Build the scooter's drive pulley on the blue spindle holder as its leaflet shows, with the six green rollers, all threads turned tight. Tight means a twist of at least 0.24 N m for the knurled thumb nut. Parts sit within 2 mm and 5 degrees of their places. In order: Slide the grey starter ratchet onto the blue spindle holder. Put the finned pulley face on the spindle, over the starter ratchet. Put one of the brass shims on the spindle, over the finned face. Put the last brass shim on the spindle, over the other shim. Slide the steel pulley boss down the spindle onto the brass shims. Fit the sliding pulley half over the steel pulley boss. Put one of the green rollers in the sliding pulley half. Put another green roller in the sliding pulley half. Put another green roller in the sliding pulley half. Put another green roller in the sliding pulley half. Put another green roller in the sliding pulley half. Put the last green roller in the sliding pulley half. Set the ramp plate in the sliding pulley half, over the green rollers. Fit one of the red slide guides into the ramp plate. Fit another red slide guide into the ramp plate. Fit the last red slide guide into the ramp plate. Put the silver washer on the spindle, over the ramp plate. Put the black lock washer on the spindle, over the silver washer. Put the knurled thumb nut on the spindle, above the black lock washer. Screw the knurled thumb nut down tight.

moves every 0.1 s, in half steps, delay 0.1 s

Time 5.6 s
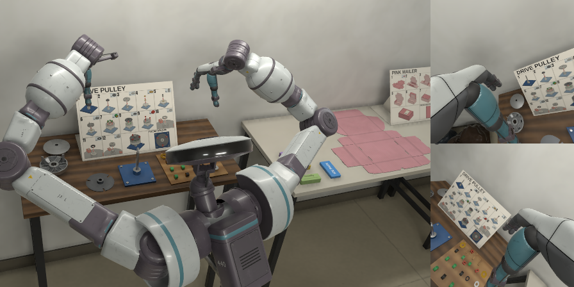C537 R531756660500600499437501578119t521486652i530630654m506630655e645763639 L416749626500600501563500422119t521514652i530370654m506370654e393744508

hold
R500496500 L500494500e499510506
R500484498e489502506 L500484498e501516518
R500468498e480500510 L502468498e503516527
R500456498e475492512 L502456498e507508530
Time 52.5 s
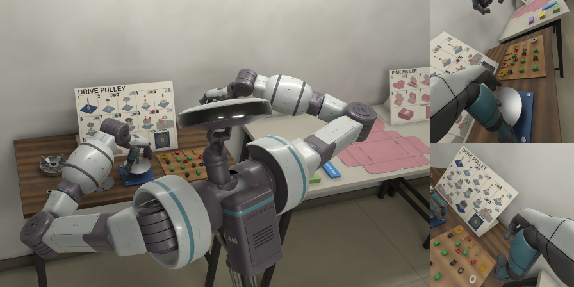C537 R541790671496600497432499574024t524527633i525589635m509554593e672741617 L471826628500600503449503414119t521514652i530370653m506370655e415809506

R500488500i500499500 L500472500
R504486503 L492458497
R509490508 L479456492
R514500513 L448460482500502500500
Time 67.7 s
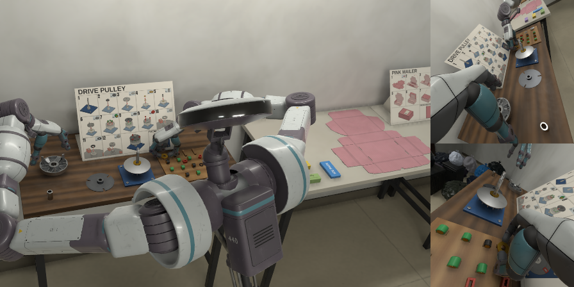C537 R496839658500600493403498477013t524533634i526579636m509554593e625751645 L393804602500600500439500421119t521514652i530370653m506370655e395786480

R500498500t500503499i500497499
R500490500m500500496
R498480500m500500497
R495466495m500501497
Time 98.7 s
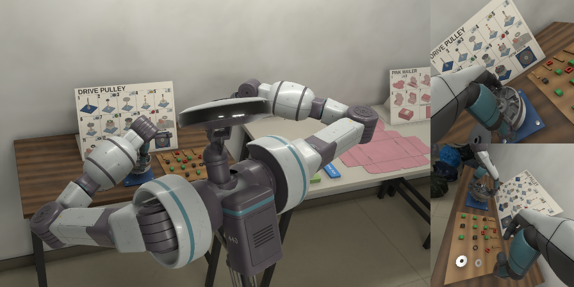C537 R546804664500600501401500513018t524531633i525585635m508554593e674742615 L472819629498600501536501407101t522504654i530383655m505382655e419807516

Ri501495500 Li500499500m500499500
Rt500501500i500496500 Lt500499500i500499500m500499500
Rt500502500 Lt500501500i500497500m500497500
Rt500503500 Lt500505499i500492500m500490500
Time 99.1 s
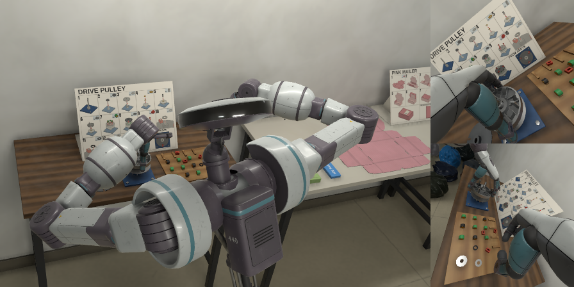C537 R546804664500600501401500513011t524535633i526579635m508554593e674742615 L472818628498600501536501407105t522506654i530380655m505380655e419807516

Rt500500499i500499499 Lt500508498i500492499m500490500
Rt500500499i500498499m500500497 Lt500506498i500494499
Rt500501500i501500500m500501500
Rt500501500i500499500 Li500499500
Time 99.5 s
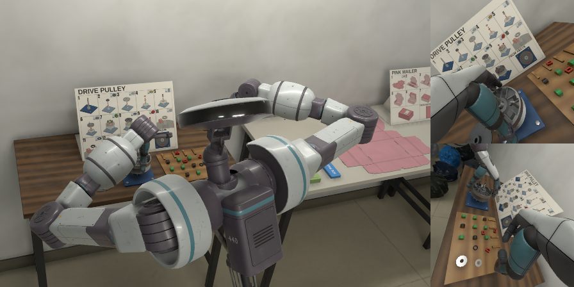C537 R546804664500600501401500513009t524536633i526578635m508554592e674742615 L472818628498600501536501407119t522513652i530371654m505370655e419807516

Rt500501500i500499500m500500499
Ri499500500m500500501
Rt500501500i500501500
hold
R500498500 L500498500
R496490499 L500486500
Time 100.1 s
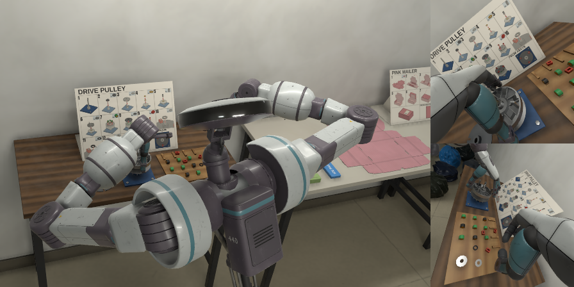C537 R546804664500600501401500513008t525538633i526578635m508554592e674742615 L472818628498600501536501407119t522514652i530370654m505370655e419807516

R491484494500496500500 L500470500
R476496485500492500500 L500450500
R458516474500486500500 L496442499500502500500
R436540460500480500500 L479448492498510500500
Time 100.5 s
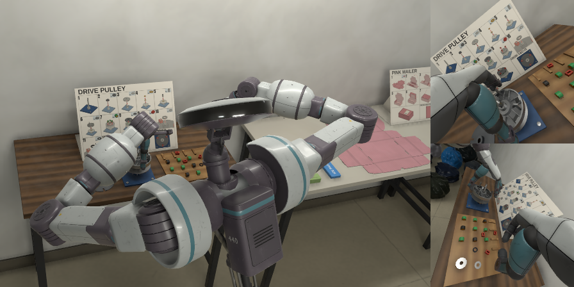C537 R544802663500600501401500510008t525538633i527578635m508554593e673741616 L472813628498600501536501407119t522514652i530370654m505370655e419805517

R422554451500474500500e440494552 L454464483498518500500
R411564445500470502500e426492558 L422480471500528500500
R407566444500470502500 L397490463500536498500
R407570440498470502500 L380496455498542498500e439472391
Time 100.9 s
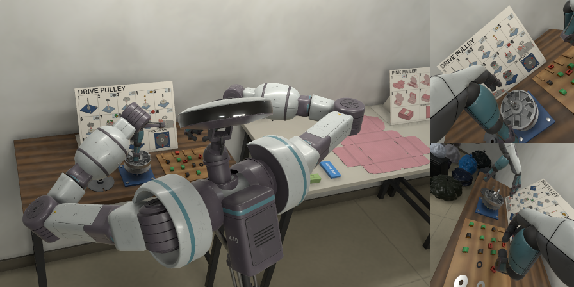C537 R529812654499600501400499493008t525538633i527578635m508554593e662740626 L464805626498600501525501403119t522514652i530370654m505370655e413800513

R409568442498470502500 L376494455498546498500e445466392
R422562451500474502500 L376494455500546498500
R438556460500480502500 L376496455501546496500
R462544475500486502500 L374496454500544498500
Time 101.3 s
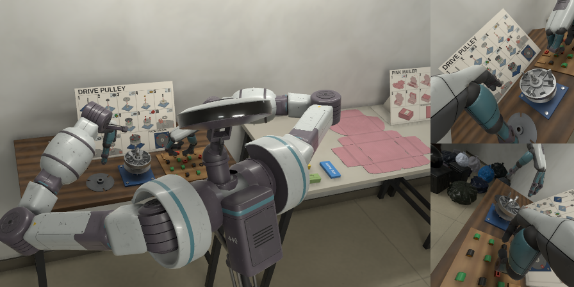C537 R509827643499600500404499472008t525538633i526578635m508554593e640743639 L437804616498600500491500400119t522514652i530370654m505370655e400793489

R482534488 L374494454500544498500
R496518499 L376494455498544498500
L380494455498544498500
L388494459498542500500
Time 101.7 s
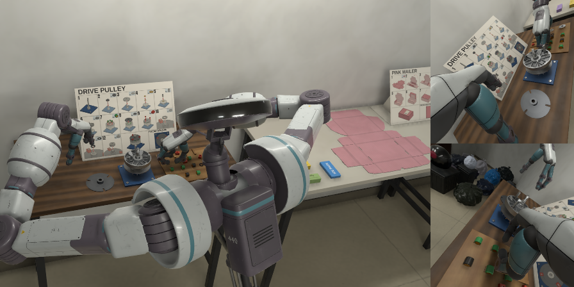C537 R505833640499600499405498467008t525538633i527578635m508554593e637745641 L415803609499600501464500407119t522514652i530371654m505370655e397789480

R500500500 L401500463498536500500
L429506475498526500500
L458512486498516500500
L483510495
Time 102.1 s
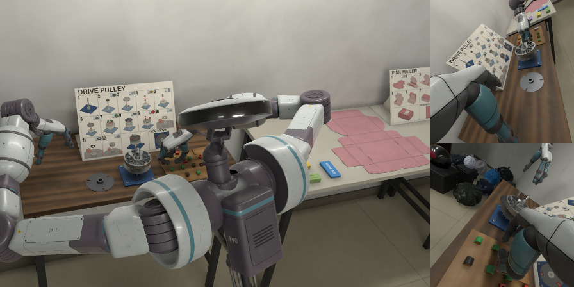C537 R505833640498600499405498468008t525538633i527578635m508554593e637745641 L395803602500600501442501419119t522514652i530371654m505370655e395785479

hold
L500500500
hold
hold
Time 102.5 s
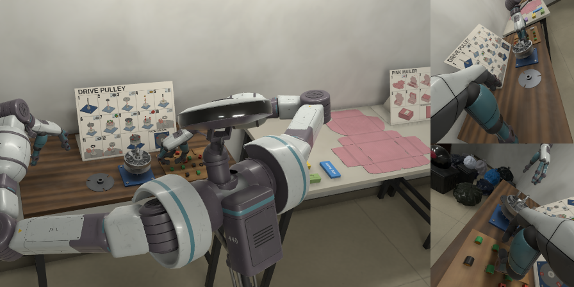C537 R506833640498600499405498468008t525538633i527578635m508554593e637745641 L393804601500600500439500421119t522514652i530371654m505370655e395785479

hold
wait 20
R501504492
R503510484
R503518482
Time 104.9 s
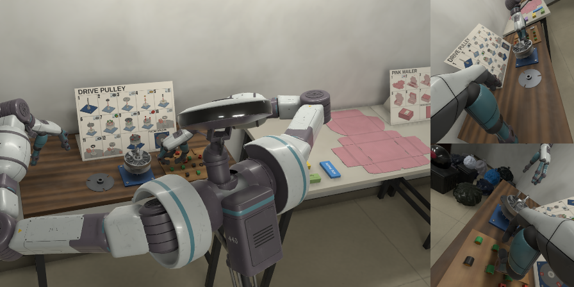C537 R506833639498600499405498468008t525538633i527578635m508554593e637745641 L393804602500600500439500421119t522514652i530371654m505370655e395785480

R503520486
R501520492
R499516496
hold
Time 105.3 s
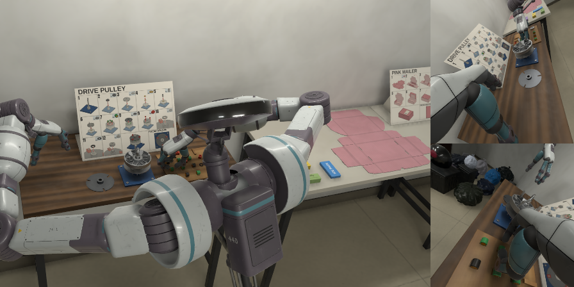C537 R506837637498600499405498468008t525538633i527578635m508554593e637746641 L393804602500600500439500421119t522514652i530371654m505370655e395785480

R500502500
hold
hold
hold
